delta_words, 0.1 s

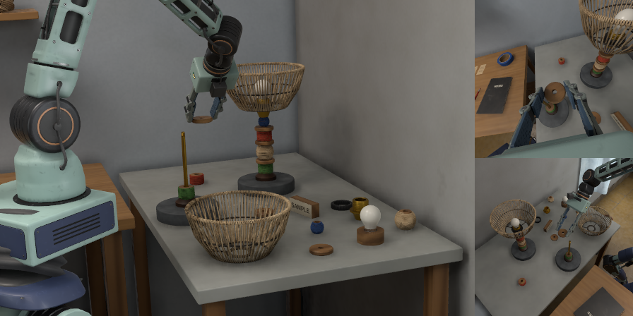R -100 348 1894, -24 70 67, 94 -1 35, 50. Base. Camera 1350, -1 24 97, 100 4 0

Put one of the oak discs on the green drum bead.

R left 34 up 12 near 12 ccw 4 tipleft 1 close 10 B500500500
